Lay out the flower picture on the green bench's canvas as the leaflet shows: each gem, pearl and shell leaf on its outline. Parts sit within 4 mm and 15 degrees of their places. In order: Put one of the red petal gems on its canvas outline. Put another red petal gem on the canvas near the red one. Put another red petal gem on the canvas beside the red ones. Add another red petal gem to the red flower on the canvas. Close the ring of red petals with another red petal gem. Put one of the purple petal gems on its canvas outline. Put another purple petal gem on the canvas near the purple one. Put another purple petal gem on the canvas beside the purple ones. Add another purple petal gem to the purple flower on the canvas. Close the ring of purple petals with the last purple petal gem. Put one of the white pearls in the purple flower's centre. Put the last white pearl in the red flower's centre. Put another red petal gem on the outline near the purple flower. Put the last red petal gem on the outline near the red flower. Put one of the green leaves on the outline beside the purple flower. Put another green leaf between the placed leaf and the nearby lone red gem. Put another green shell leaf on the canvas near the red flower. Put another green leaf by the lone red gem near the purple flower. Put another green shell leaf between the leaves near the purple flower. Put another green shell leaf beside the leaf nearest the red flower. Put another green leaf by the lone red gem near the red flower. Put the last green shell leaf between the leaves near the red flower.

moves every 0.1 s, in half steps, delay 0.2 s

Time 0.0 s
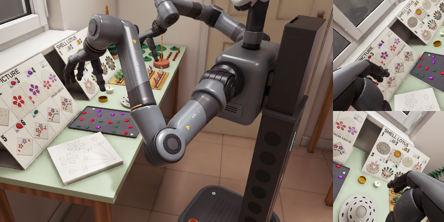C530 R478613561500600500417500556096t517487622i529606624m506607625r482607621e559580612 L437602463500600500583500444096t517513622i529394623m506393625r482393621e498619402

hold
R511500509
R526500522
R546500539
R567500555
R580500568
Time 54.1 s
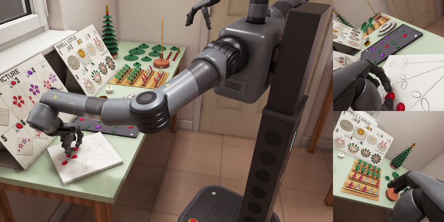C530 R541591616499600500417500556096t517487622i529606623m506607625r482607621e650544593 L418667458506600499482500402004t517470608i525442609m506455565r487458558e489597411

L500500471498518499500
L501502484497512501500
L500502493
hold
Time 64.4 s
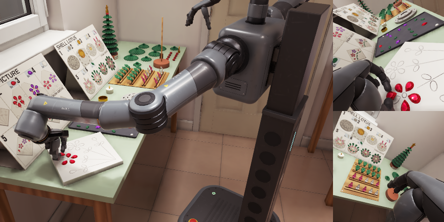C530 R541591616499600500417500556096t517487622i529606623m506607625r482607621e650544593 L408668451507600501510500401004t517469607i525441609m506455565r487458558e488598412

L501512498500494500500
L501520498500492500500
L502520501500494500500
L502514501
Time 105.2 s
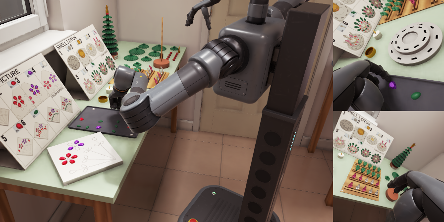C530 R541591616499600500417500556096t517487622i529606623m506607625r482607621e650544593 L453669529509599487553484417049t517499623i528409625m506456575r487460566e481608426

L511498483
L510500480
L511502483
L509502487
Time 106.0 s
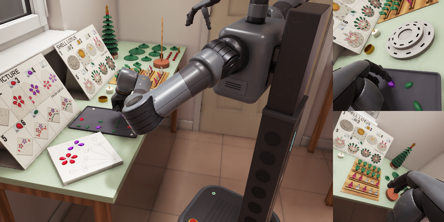C530 R541591616499600500417500556096t517487622i529606623m506607625r482607621e650544593 L456669523508599487553484417049t517499623i528409625m506456575r487460566e483605421

L499488502
L500476500
L501470498
L501478498
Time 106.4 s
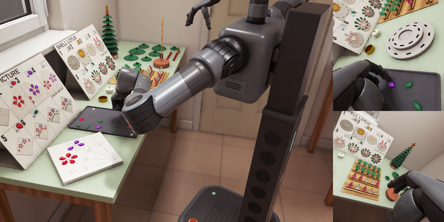C530 R541591616499600500417500556096t517487622i529606623m506607625r482607621e650544593 L456668523509599487553484417049t517499623i528409625m506456575r487460566e483605421

hold
hold
hold
L499502502503514499500t500495496i499506493
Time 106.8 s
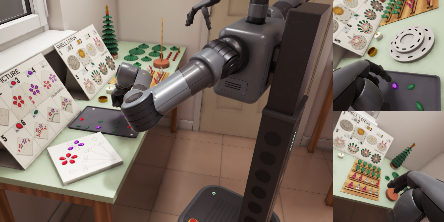C530 R541591616499600500417500556096t517487622i529606623m506607625r482607621e650544593 L457664523509599487553484417049t517499623i528409625m506456575r487460566e483603420

L498504506504530500500t500490490i499512486
L497506508506540502500t500487485i499512485
L495508511507546500500t500489488i499510491
L496508514508548498500t500490493i499510497
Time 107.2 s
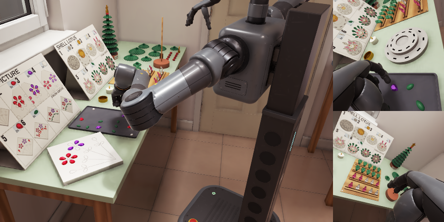C530 R541591616499600500417500556096t517487622i529606623m506607625r482607621e650544593 L456664524506599488541486410036t517491617i527420615m506456575r487460566e482602420

L496510514508550498500t500491498i499510499
L496508514507550497500t500495499i499505499
L496506514507550497500i499505500
L494502513508550495500i500503500
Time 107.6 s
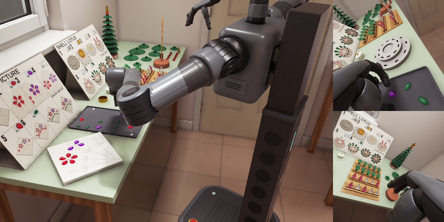C530 R541591616499600500417500556096t517487622i529606623m506607625r482607621e650544593 L455666527503600491505491401018t517478608i526432609m506456575r487460566e480600422

L493500515506548494500t500499500
L493502515505548496500t500497500
L496508514505548496500t500496500
L498514511505542496500t500499500i500502500m500500499
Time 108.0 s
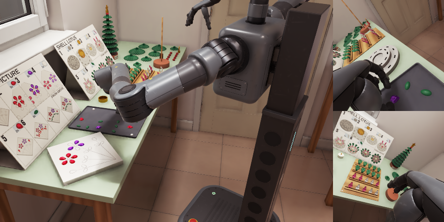C530 R541591616499600500417500556096t517487622i529606623m506607625r482607621e650544593 L454667529504600494474496404015t517477607i526435609m506456575r487460566e476601429

L498518506503532495500t500499500i500499500m500501500
L498512503502518497500t500499500i500501500m500500499
Li500499500m500500501
Lt500499500
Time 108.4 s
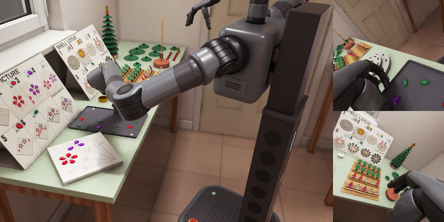C530 R541591616499600500417500556096t517487622i529606623m506607625r482607621e650544593 L453670532506600496444501417011t517474607i526435609m506457575r487460566e474605438

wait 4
L498500499
hold
hold
hold
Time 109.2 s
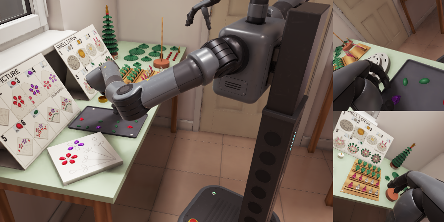C530 R541591616499600500417500556096t517487622i529606623m506607625r482607621e650544593 L453670532506600497443501418010t517473607i526435609m506456575r487460566e474605439

L500514500
L500526500
L501528498
L500520500
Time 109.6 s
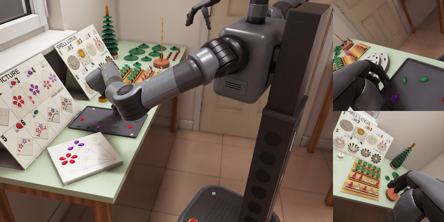C530 R541591616499600500417500556096t517487622i529606623m506607625r482607621e650544593 L453672532506600496443501418010t517473607i526435609m506456575r487460566e474606439

L500514500e498498503
L500508500499500502500e498496503
hold
hold
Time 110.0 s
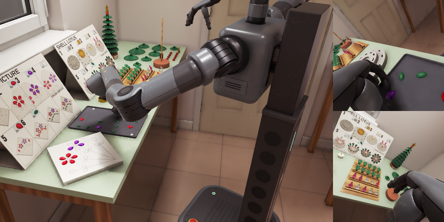C530 R541591616499600500417500556096t517487622i529606623m506607625r482607621e650544593 L453676532506600496443500418010t518473607i526435609m506456575r487460566e474607440

Lt500500501
hold
Lt500498501i500502501
Lt500496501i500504501
Li500505500
Lt500496500i500505500
Li500505500
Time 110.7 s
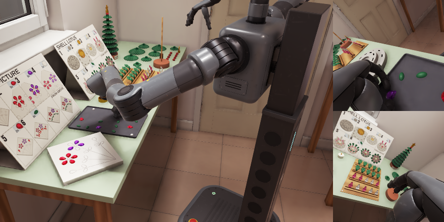C530 R541591616499600500417500556096t517487622i529606623m506607625r482607621e650544593 L453676532505600496443500417008t518472607i525437609m506456575r487460566e474607440

Li500505500
Lt500502500i500501500m500500499
Lt500499499i500502498m500500497r500500498
Lt500498499i500502498r500500497
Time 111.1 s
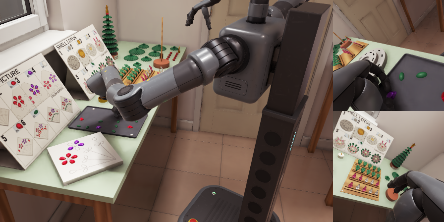C530 R541591616499600500417500556096t517487622i529606623m506607625r482607621e650544593 L453676532505600496444500417004t518469607i525441609m506456575r487460566e474607440

L499506497t500497500i500503499m500500497
Lt500497500m500500497r500500497
Lm500500497r500500497
hold
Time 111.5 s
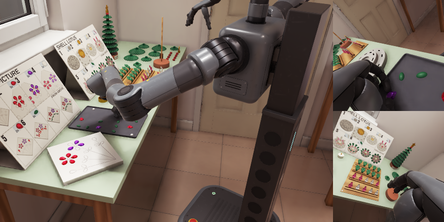C530 R541591616499600500417500556096t517487622i529606623m506607625r482607621e650544593 L453676532505600496443500418004t518470607i525441608m506456572r487460564e474607440

Li499504498m500500497r500500497
L499502497
L499498497
L498492499m500500497r500499499
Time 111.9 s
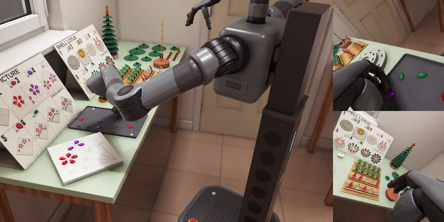C530 R541591616499600500417500556096t517487622i529606623m506607625r482607621e650544593 L453676532505600496444500417004t517470607i525442609m506456569r487460561e474607440

L500484500
L501476498500498500500t501495498i500504499m500499498r500499499
L500474496500496500500
L497476491500490500500
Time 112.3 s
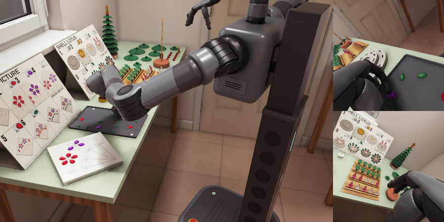C530 R541591616499600500417500556096t517487622i529606623m506607625r482607621e650544593 L453674532506600496443500418004t517470608i525442608m506456566r487459559e474606440

L493480486501484498500
L490486479501478498500
L487492475500472500500
L485494471500466500500
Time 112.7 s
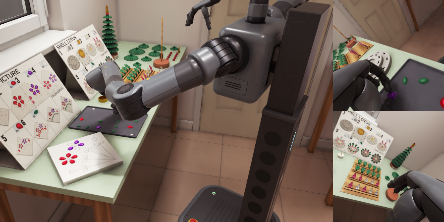C530 R541591616499600500417500556096t517487622i529606623m506607625r482607621e650544593 L452669530506600496448500414004t517470608i525442609m506455565r487458558e474603435

L485498469498462499500
L486502467498462499500
L485502469500462500500
L483500468500462500500
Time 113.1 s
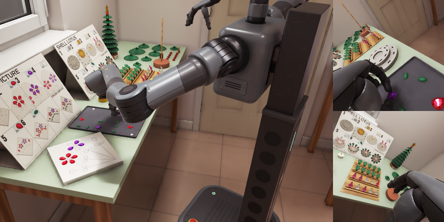C530 R541591616499600500417500556096t517487622i529606623m506607625r482607621e650544593 L449668524507600498472500404004t517470608i525442609m506455565r487458558e477600426

L485500469500462500500e517468463
L486500467500462500500
L484502466500462500500
L483502468500460500500
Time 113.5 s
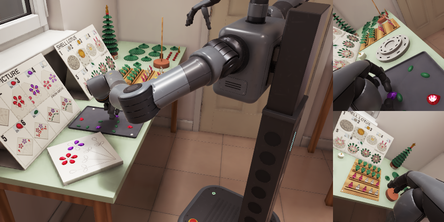C530 R541591616499600500417500556096t517487622i529606623m506607625r482607621e650544593 L446668517507600500501500400004t517470607i525442609m506455565r487458558e481594418

L485500469500460500500
L485500469499462502500
L483500468499462502500
L483500468500462500500
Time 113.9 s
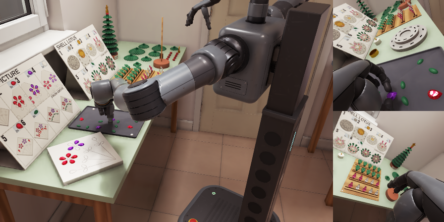C530 R541591616499600500417500556096t517487622i529606623m506607625r482607621e650544593 L442668510507600502530500405004t517470607i525442609m506455565r487458558e485589412

L485500469500462500500
L485500469500460500500
L483502468500460500500
L483502468500462500500
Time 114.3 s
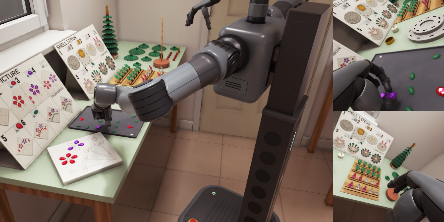C530 R541591616499600500417500556096t517487622i529606623m506607625r482607621e650544593 L439668503506600504555500417004t517470607i525442609m506455565r487458558e490587407

L483500468500462500500
L485500469500462500500
L486500467499462502500
L486500467499460502500
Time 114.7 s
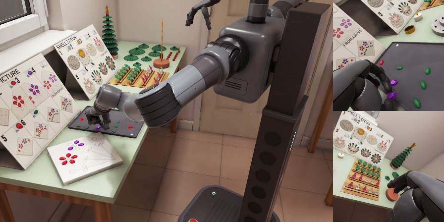C530 R541591616499600500417500556096t517487622i529606623m506607625r482607621e650544593 L435668496505600506577500436004t517470607i525442609m506455565r487458558e494589404

L485502469500460500500
L483502468500462500500
L483500468500462500500
L485500469500462500500
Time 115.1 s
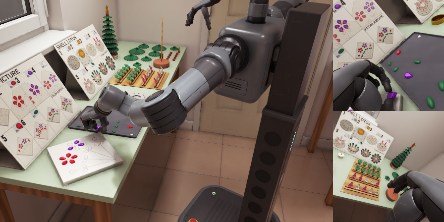C530 R541591616499600500417500556096t517487622i529606623m506607625r482607621e650544593 L432668489503600507592500461004t517470607i525442609m506455565r487458558e498592401

L485500469498462499500
L485500469497462501500
L485500469499462502500
L485500469500462500500
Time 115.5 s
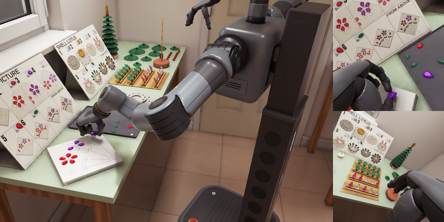C530 R541591616499600500417500556096t517487622i529606623m506607625r482607621e650544593 L428668482501600508599500489004t517470607i525442609m506455565r487458558e500596401

L485500469500462500500
L485500469498462499500
L483500468498462499500
L485500469500462500500e493514510
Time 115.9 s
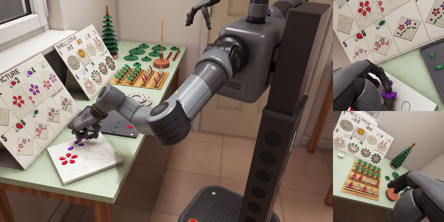C530 R541591616499600500417500556096t517487622i529606623m506607625r482607621e650544593 L425668475499600508598500518004t517470607i525442609m506455565r487458558e501600402

L486500470500462500500
L487500472497466501500
L488500478497474501500
L492500483500482500500
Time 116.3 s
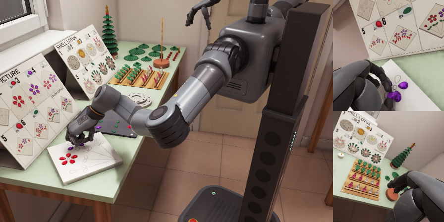C530 R541591616499600500417500556096t517487622i529606623m506607625r482607621e650544593 L422668468497600507589499545004t517470607i525442609m506455565r487458558e500604404

L495500490500488500500
hold
hold
hold
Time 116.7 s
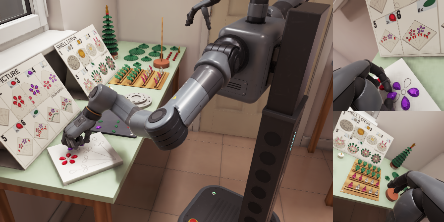C530 R541591616499600500417500556096t517487622i529606623m506607625r482607621e650544593 L420668464496600506581500558004t517470607i525442609m506455565r487458558e499606405

hold
hold
hold
L502498501
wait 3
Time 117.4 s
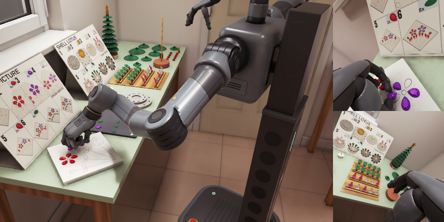C530 R541591616499600500417500556096t517487622i529606623m506607625r482607621e650544593 L420668464496600506581500559004t517470607i525442609m506455565r487458558e499606405

L498508499500498500500
L497516501500494500500
L497516501
L498512499500498500500
L500506500
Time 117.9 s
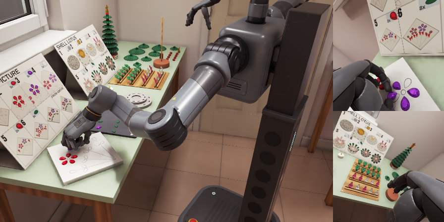C530 R541591616499600500417500556096t517487622i529606623m506607625r482607621e650544593 L420669464496600505580500560004t517470607i525442609m506455565r487458558e499607406

L500504500
hold
hold
hold
